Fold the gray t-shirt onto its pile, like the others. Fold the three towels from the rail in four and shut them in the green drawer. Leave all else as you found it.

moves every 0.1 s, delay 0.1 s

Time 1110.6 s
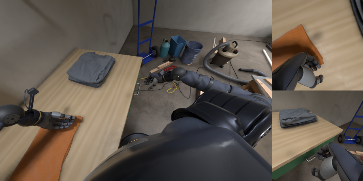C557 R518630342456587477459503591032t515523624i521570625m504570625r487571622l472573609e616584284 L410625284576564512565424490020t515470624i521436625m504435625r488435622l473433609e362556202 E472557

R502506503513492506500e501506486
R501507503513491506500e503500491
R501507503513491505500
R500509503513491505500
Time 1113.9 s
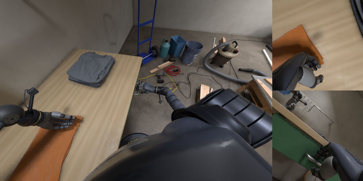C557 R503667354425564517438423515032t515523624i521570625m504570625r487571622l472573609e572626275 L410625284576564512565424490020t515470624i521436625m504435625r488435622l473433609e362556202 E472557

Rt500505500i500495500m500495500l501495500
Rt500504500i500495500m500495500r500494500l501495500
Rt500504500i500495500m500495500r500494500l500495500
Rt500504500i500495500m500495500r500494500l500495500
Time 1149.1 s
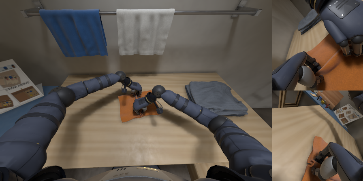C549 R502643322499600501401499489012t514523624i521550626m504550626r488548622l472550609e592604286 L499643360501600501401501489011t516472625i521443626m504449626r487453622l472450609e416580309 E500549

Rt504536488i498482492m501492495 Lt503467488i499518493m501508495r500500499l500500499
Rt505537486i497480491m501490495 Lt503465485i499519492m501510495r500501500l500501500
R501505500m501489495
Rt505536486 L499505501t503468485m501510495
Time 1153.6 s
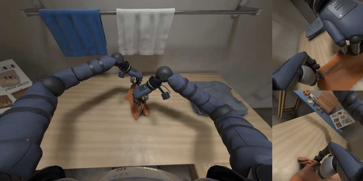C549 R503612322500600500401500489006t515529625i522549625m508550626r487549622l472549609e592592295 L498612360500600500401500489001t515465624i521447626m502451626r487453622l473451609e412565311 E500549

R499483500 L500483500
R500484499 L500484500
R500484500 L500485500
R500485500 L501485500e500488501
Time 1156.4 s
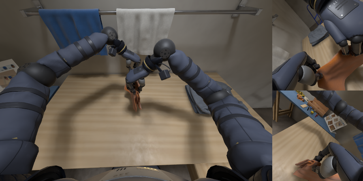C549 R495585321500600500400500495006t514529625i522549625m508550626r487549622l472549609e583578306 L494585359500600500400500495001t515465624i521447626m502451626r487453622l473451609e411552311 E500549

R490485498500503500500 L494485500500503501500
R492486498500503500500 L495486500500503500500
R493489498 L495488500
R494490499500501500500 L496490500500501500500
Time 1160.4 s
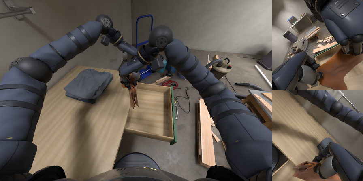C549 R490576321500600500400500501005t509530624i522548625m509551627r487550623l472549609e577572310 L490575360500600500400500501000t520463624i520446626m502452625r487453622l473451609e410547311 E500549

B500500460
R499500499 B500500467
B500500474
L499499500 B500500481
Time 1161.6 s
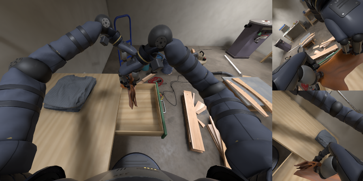C549 R489575321500600500400500501004t508530624i522547625m509551627r487549622l472549609e577572310 L489575360500600500400500501000t520463624i520446626m502453625r487453622l473451609e410547311 E500549

Rr502494497
hold
hold
Rr501495498
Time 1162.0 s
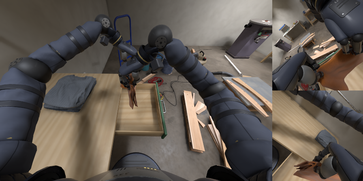C549 R489575321500600500400500501004t508530624i522547625m509551627r487549622l472549609e577572310 L489575360500600500400500501000t520463624i520446626m502453625r487453622l473451609e410547311 E500549

hold
hold
hold
hold
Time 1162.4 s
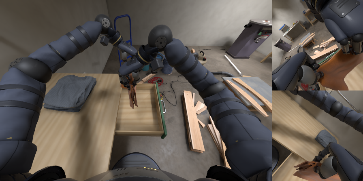C549 R489575321500600500400500501004t508530624i522547625m509551627r487549622l472549609e577572310 L489575360500600500400500501000t520463624i520446626m502453625r487453622l473451609e410547311 E500549

hold
hold
R500501500 L500501500
R500505500 L500505500
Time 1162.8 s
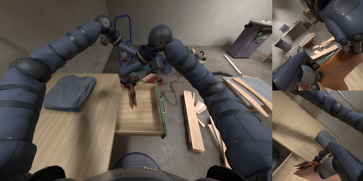C549 R489575321500600500400500501004t508530624i522547625m509551627r487549622l472549609e577572310 L489575360500600500400500501000t520463624i520446626m502453625r487453622l473451609e410547311 E500549

R500510499 L500510499
R500513499 L500513499
R500514499 L500514499500501500500
R499514500500501500500 L499514500
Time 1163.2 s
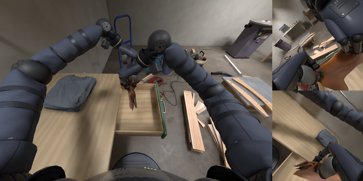C549 R489579321500600500400500501004t508530624i522547625m509551627r487549622l472549609e578575309 L490579359500600500400500501000t520463624i520446626m502453625r487453622l473451609e410550311 E500549

R499514500 L499515500
R500515499 L500515500
R500516499 L500515500
R499517499 L499516499
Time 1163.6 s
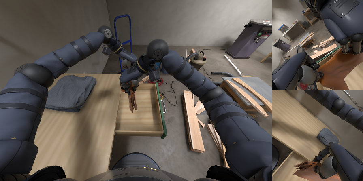C549 R489586321500600500400500501005t508530624i522547625m509551627r487549622l472549609e579578308 L489586359500600500400500501000t520463624i520446626m502453625r487453622l473451609e409553311 E500549

R499517499500501500500 L499517499500501500500
R498517499 L499517500
R498517500 L499518500e497505498
R498517500 L499518500
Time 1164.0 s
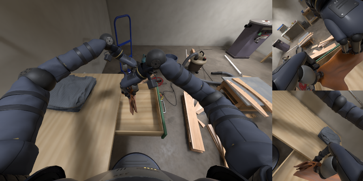C549 R489593320500600500400500502004t508530624i522547625m509551627r487549622l472549609e580583306 L489593359500600500400500502000t520462624i520446626m502453625r487453622l473451609e408557310 E500549

R498518499500501500500 L499518500
R498519499 L499518500501501500500
R498519499 L498518500
R497518500 L498519499500501500500
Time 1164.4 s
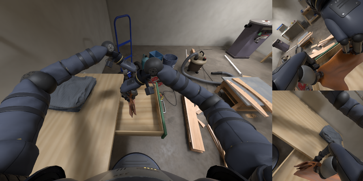C549 R488601320500600500400500503004t508530624i522547625m509551627r487549622l472549609e580587303 L489601359500600500400500503000t520462624i520446626m502453625r487453622l473451609e408560310 E500549

R497519500500501500500 L498519499
R497519500 L498519500
R497519500 L498519500
R497519500 L497519500500501500500
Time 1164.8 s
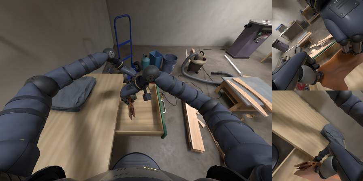C549 R486610320500600500400500504004t508530624i522547625m509551627r487549622l472549609e580591301 L488610359500600500400500503000t520462624i520446626m502453625r487453622l473451609e407565309 E500549

R495519499500501501500 L496519500500501501500
R492519500501501502500 L493519500
R489519500501500502500 L490519500500500502500e496504497
R486518500500500502500 L486518501500500502500
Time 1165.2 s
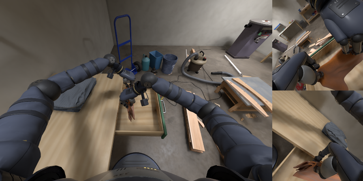C549 R484618321499600500400499504004t508530624i522547625m509551627r487549622l472549609e580596299 L486618359499600500400499504000t520462624i520446626m502453625r487453622l473451609e407569308 E500549

R484518500500500502500 L484517501501500502500
R484518500500500502500t510536486 L483518500500500502500
R485518500500500502500r501494497 L485518500500500502500
R489518500500500503500 L488518500500500503500
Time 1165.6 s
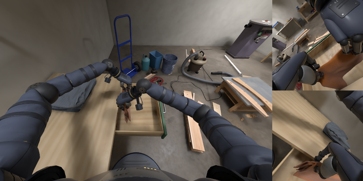C549 R477627321496600500400496504004t508530624i522547625m509551627r487549622l472549609e575600297 L479626359496600500400496504000t520463624i520446626m502453625r487453622l473451609e404572306 E500549

R494518500501500503500 L493518500500500503500
R501518500501500503500 L501517500501500503500
R508518499500500504500m496486493 L509518500501500504500
R514518499500501505500 L514518499500500505500
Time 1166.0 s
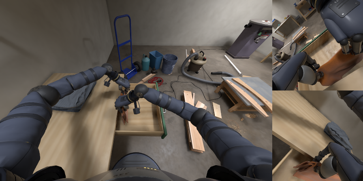C549 R474635321492600501400492504004t508530624i522548625m509551627r487548622l472549609e575604294 L476634360492600501400492504000t520463624i520446626m502453625r487453622l473451609e405574305 E500549

R517517499500501505500 L517517499500500504500e517502507
R516517499500500504500 L516517500501500504500
R515517499500500503500t511536485 L515516500501500504500
R514517499500500503500 L514516499500500503500
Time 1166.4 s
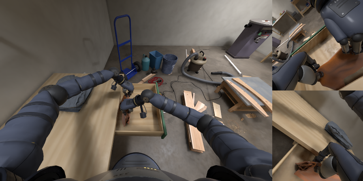C549 R480642321486599501401486504005t508530624i522548625m505552628r487548622l472549609e581608288 L482642359486599501401485504000t520463624i520446626m502453625r487453622l473451609e411576308 E500549

R514516500500500503500 L514515499500500503500
R514515500500500503500 L514516499500500503500
R515515499500500503500 L514516499501500503500
R514515499500500503500 L514515499501500503500
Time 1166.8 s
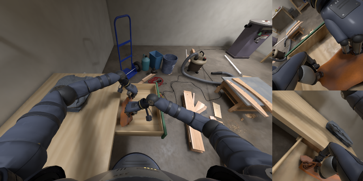C549 R486650321481598501402481504005t508530624i522548625m505552628r487548622l472549609e587610282 L488650359481598501402481504000t520463624i520446626m502453625r487453622l473451609e419579309 E500549

R513515499500500503500 L514514500500501503500
R513514499500500503500 L514513500500500502500
R514514499500500503500 L513513499501500503500
R513513500500500503500 L513513499501500503500
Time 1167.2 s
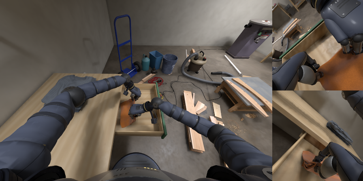C549 R492656320477597501403477504005t508530624i522548625m505552628r487548622l472549609e592611277 L494656359477597501403477504000t520463624i520447626m502453625r487453622l473451609e427582310 E500549

R513512499500500503500 L513513499500500502500
R513512499 L513512500500500502500
R513512499500501502500 L512511500500500503500
R512511500500501503500 L512510499501500503500
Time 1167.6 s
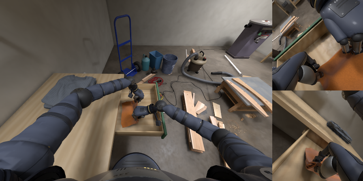C549 R498662320473596501404473504005t508530624i522548625m505552628r487548622l472549609e595612272 L499662359473596501404473504000t520463624i520447626m502453625r487453622l473451609e436584310 E500549

R512511499500500503500 L512510499501500502500
R511510499 L511510500500500502500
R511510499500500502500 L511510500500500502500
R511509500 L511509500500500502500
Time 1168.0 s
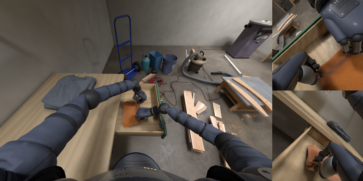C549 R503666320470595501405470504005t507530624i522548625m505552628r487548622l472549609e597613268 L504666358469595501405469504000t520463624i520447626m502453625r487453622l473451609e444586310 E500549

R511508500500500502500 L511508499500500502500
R510508499500500502500 L510508499501500502500
R509507499500500502500 L509508500501500502500
R505504500 L505504500
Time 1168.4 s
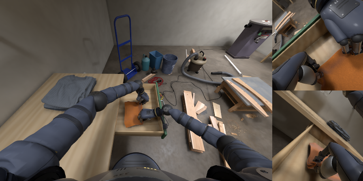C549 R507670320467594501406467504005t508530624i522548625m505552628r487548622l472549609e598614265 L509670358467594501406467504000t520463624i520447626m502453625r487453622l473451609e453588308 E500549

R502502500
hold
hold
hold
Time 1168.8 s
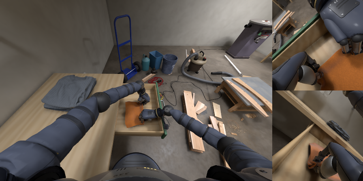C549 R509671320466594502406466504005t508530624i522548625m505552628r487548622l472549609e599614264 L510671358466594502406466504000t520463624i520447626m502453625r487453622l473451609e456588307 E500549

R502501500 L503501500
R504502499t510528490i498491495m499492494r501501499l499505501 L505502500499501500500t498477490i500514494m502503497r500495501l499495501
R506501499t508509498i499508500m499506497r500512500l498512502 L507501500t496497498i501494500m501489500r499484501l498489501
R507500500t507494500i500518501m499516497r500520500l500522501 L507500500t495513500i500485499m501478500r499480501l499477501
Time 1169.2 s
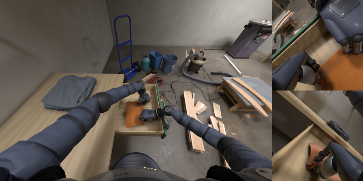C549 R510671319466594502406466504005t508530624i522548625m505553628r487549622l472550609e599614264 L511671358466594501406466504000t520463624i521446626m502452625r487452622l472450609e458588307 E500549

R506498500t508490501i499520500m500515499 L506498500t494517501i498484500m501483500r500480501l500482500
R504496500t506487501i499519499m500515498r501509499l501510499 L504496500t495518500i499485498m501485499r501490499
R502494500t502493500i499510499m500507499r501507499l501506499 L503494500t498510500i500493499m501493500r501494499l502494499
R502494500500500499500t500499500i500502500m500502500 L502494500500500499500t500502500i500499499m500497500l501497499
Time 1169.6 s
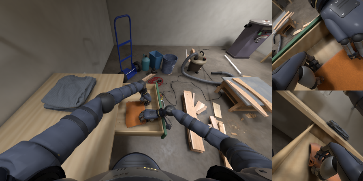C549 R512671319466594501406466504031t516523624i521569625m504569626r487567622l472571610e601613263 L514671358466594501406466505031t515477625i521430626m504432625r487430623l471429610e461587306 E500549

R502495500t499501500 L501495500t501498500
R502495500500500499500 L501495500500500499500
R501494500500500499500 L501494500500500499500
R501493500 L501493500500500499500e494495504
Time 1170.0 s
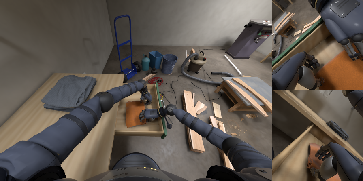C549 R513668319467594501406467504035t516522624i521572625m504572626r488572621l473574609e602612263 L515668358467594501406467505035t515478624i521429625m504429625r487428622l472427609e459587307 E500549

R500493500500500499500 L501493500500500499500e494494504
R500493500 L501493500500500499500
R501493500500500499500 L500493500500500499500
R501493500e505494504 L500493499
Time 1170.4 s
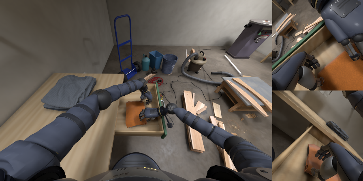C549 R513665319468595501405468504035t515522624i521571625m504572626r488572621l473574609e603610264 L515665358468595501405468505034t515478624i521429625m504429625r487428622l472426609e457584308 E500549

R500495500e503495503 L500496499500499499500
L500499500
hold
hold
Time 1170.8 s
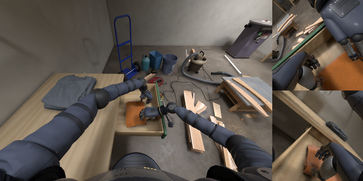C549 R514663319469595501405469504035t515522624i521571625m504572626r488572621l473574609e605609265 L515663358469595501405469504034t515478624i521429625m504429625r487428622l472426609e455584309 E500549

hold
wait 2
L501500500
hold
hold
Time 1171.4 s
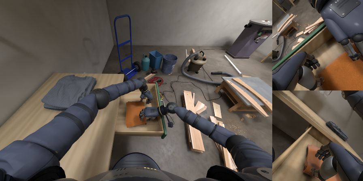C549 R514663319469595501405469504035t515522624i521571625m504572626r488572621l473574609e605609265 L516663358469595501405469504034t515478624i521429625m504429625r487428622l472426609e455584309 E500549

hold
R498492500500500498500 L498492500500500498500
R496485500500500496500 L496484500500500497500
R494480500500501495500 L493480500500500496500
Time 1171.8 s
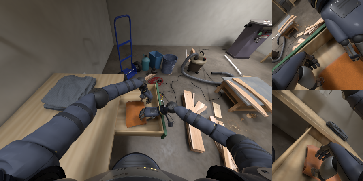C549 R513661319471596501404471504035t515522624i521571625m504572626r488572621l473574609e604608265 L515661358471596501404471504034t515478624i521429625m504429625r487428622l472426609e453584309 E500549

R493479500500501494500 L492479500500501495500
R492477500500500494500 L491477500499500494500
R491475500499500494500 L490475500499500494500
R489475500499500494500 L489474500500500494500
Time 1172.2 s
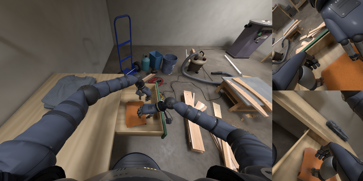C549 R510652319479598501402479505035t515522624i521571625m504572626r488572621l473574609e605605270 L512652358478598501402478504034t515478624i521429625m504429625r487428622l472426609e443581312 E500549

R488475500500500494500 L488475500500500494500e473490502
R486474501500500494500 L486475500499500494500
R485474501500500494500 L485475501499500494500
R484476501499500494500 L484477501499500494500
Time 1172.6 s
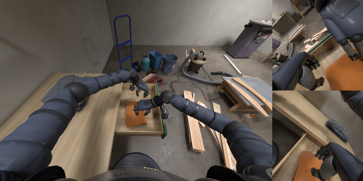C549 R505640320488599501401488505035t515522624i521571625m504572626r488572621l473574609e602602278 L507640358487599501401487505034t515478624i521429625m504429625r487428622l472426609e431577313 E500549

R484478500499500494500 L484478501499500494500
R483480500500499495500 L484480501499500495500
R484482500500499496500 L485482500500500496500
R486484501500500496500 L486484500500500496500
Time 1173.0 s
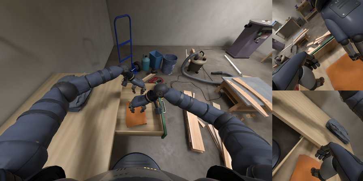C549 R499631320496600500400496504035t515522624i521571625m504572626r488572621l473574609e596599287 L500631359496600500400496505034t515478624i521429625m504429625r487428622l472426609e421575311 E500549

R488486501500500497500 L488487501499500496500
R492492500500500498500 L493493500
hold
hold
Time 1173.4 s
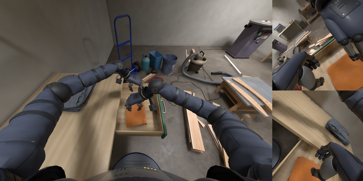C549 R494627320501600500400501505035t515522624i521571625m504572626r488572621l473574609e590597293 L496627359500600500400500505034t515478624i521429625m504429625r487428622l472426609e415574310 E500549

hold
hold
hold
R504491501501503500500t500492500i500508500m500508500r500508500l500508500 L494491499501496500500t500509500i500491500m500491500r500491500l501493500e489492498
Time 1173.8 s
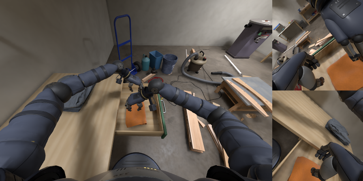C549 R494627320501600500400501505035t515522624i521571625m504572626r488572621l473574609e590597293 L496627359500600500400500505034t515478624i521429625m504429625r487428622l472426609e415574310 E500549

R509482501502506501500t500487500i500513500m500513500r500513500l501510500 L489482499503493500500t500513500i500487500m500487500r500488500l500487500e480487496
R511478501503507501500 L486478498503491499500r500489500e477487494
R511478501503507500500l500505500 L486478497503490499500
R512478503503507500500l499504500 L486477498503490499500l500498500
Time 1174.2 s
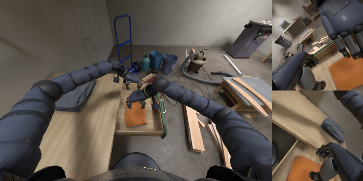C549 R498619321500600503401499513058t515510624i521583625m504583626r488584621l473584609e593595293 L492619358501600503400501494058t515490624i521417625m504417625r487416622l472414609e408570308 E500549

R513478503503507501500 L486478498503490500500
R514480503503508501500 L487481499503489500500
R514483504503509500500 L487484498503488499500
R515486505502511501500 L487485499503487498500
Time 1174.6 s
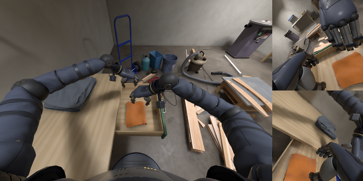C549 R504610322499600508403497525060t515509624i521584625m504584626r488585621l472587609e598591291 L486610358500600508403502478060t515491624i521416625m504416625r487416622l472413609e399565305 E500549

R516487505502512502500 L487487500502487498500
R517489506503513503500 L488488501502487497500
R519489508503514503500 L488489501503487497500
R520490508503514502500 L487489501503487498500
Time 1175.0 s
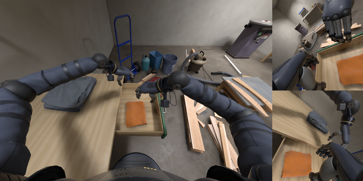C549 R511605325498599512410493542060t515509624i521584625m504584626r488585621l472587609e604588288 L480605358502599512409507459060t515491624i521416625m504416625r487416622l472413609e392562300 E500549

R521490508503514502500 L487490502503486498500e488493491
R522490510503514503500 L487490503503485497500e487493490
R522490511503515503500 L487491502503485497500
R523491512503516503500 L487491502503485497500
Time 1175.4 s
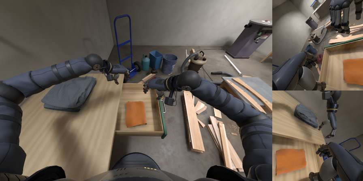C549 R521600329497598517421487560060t515509624i521584625m504584626r488585621l472587609e610586282 L475600359503598518421513440060t515491624i521416625m504416625r487416622l472413609e386559296 E500549

R523492512503516503500 L487491503503484497500
R523492513503515503500 L487492504503484497500
R523493514503516503500 L489493504504484497500
R523493515504516503500 L490493505504484497500
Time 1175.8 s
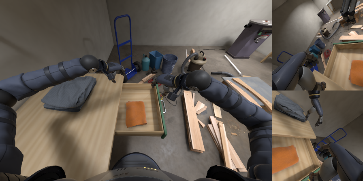C549 R531597335497597522439480576060t515509624i521584625m504584626r488585621l472587609e615585277 L469596361503597523438520424060t515491624i521416625m504416625r487416622l472413609e383559293 E500549

R522492515504516503500e505495494 L490493505503484497500
R520493515503517503500e504496497 L491493504503483497500
R518493515503517503500 L492493504504483496500
R517493516504517503500 L494493505504484497500
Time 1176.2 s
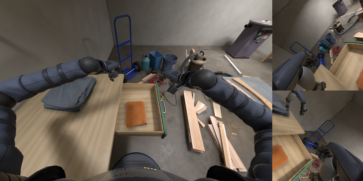C549 R540593342499596528461474588060t515509624i521584625m504584626r488585621l472587609e618583274 L465593363501596529460527412060t515491624i521416625m504416625r487415622l472413609e382561292 E500549

R515493516504517503500 L495493505503484497500
R512493516503517503500 L497493505503483497500
R510493516503516504500 L498493505503484496500e510500509
R509492515503511507500 L499492505503488492500e503501503
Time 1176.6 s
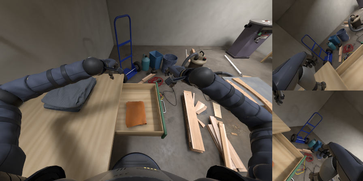C549 R546590349501594533486468594060t515509624i521584625m504584626r488585621l472587609e616585276 L463590366499594533484533407060t515491624i521416625m504416625r487415622l472413609e384562294 E500549

R509492515503507512500 L498492506503493488500e496504496
R508492514503504515500 L498493505503496485500e493507492
R508492514504503516500 L498492506503497484500e492507491
R508493515504503516500 L498493506503497484500e491507490
